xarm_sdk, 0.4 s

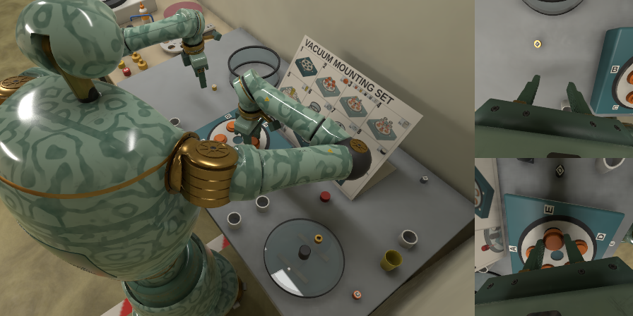R 366 -194 96, 1 0 -100, -99 13 -1, 39. L 532 76 116, 1 -1 -100, -69 -72 0, 54. Base. Camera -178 -450 842, 51 29 -81, 43 -90 -6
right.set_servo_cartesian([365.8, -193.8, 95.6, -179.7, -0.1, -97.8])
right.set_gripper_position(300)
left.set_servo_cartesian([532.1, 75.9, 115.8, -179.8, -0.7, -43.9])
left.set_gripper_position(416)
base.move(0.0, 0.0, 0.0)

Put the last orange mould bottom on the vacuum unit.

right.set_servo_cartesian([367.7, -190.7, 73.0, -179.7, -0.1, -97.8])
right.set_gripper_position(226)
left.set_servo_cartesian([532.2, 75.8, 115.7, -179.8, -0.7, -43.9])
